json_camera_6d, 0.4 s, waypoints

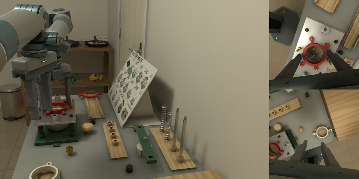R -272 63 687, -4 93 36, -27 34 -90, 52. L -322 65 965, -4 94 34, 71 -22 67, 99. Base. Camera 1326, 4 -94 -35
{"right": {"position": [-0.272, 0.063, 0.687], "rotation": [0.962, 0.135, -0.239, -0.271, 0.335, -0.902], "gripper": 0.052}, "left": {"position": [-0.322, 0.065, 0.965], "rotation": [-0.699, -0.271, 0.662, 0.714, -0.216, 0.666], "gripper": 0.099}, "base": [0.000, 0.000, 0.000]}

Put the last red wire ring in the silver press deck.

{"right": {"position": [-0.272, 0.063, 0.687], "rotation": [0.962, 0.134, -0.239, -0.271, 0.336, -0.902], "gripper": 0.052}, "left": {"position": [-0.315, 0.022, 0.976], "rotation": [-0.762, -0.252, 0.596, 0.646, -0.241, 0.724], "gripper": 0.099}, "base": [0.000, 0.000, 0.000]}
